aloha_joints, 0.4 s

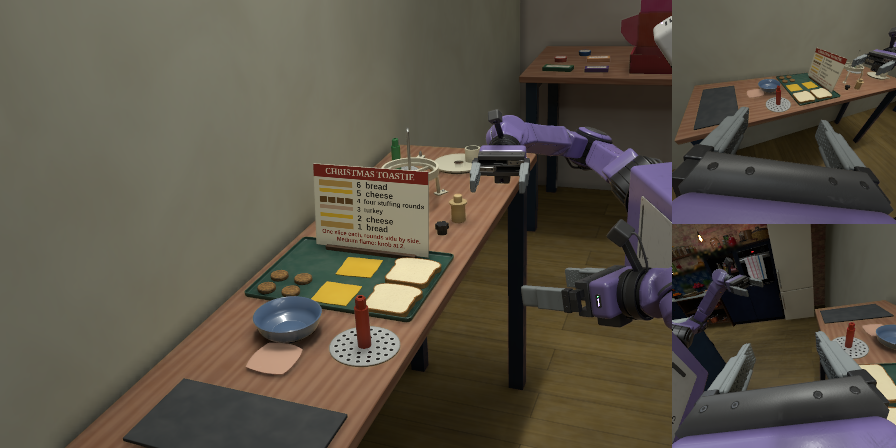R joints 143 96 59 134 138 46 -57, 399 -156 246, 33 93 -15, 94 -33 0, 85. L joints 145 107 71 124 112 69 -55, 428 303 265, 60 -75 -27, -80 -59 -13, 94. Torso joints 609. Base. Camera 744 1293 844, -1 -91 -41, -99 5 -9
[2.532, 1.873, 1.231, 2.159, 1.961, 1.208, -0.956, 1.00, 2.499, 1.683, 1.038, 2.347, 2.409, 0.811, -0.990, 0.91, 0.609, 0.000, 0.000, 0.000]

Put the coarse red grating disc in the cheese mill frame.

[2.532, 1.873, 1.231, 2.158, 1.961, 1.208, -0.957, 1.00, 2.484, 1.372, 0.934, 2.320, 1.967, 0.454, -0.340, 0.77, 0.609, 0.000, 0.000, 0.000]
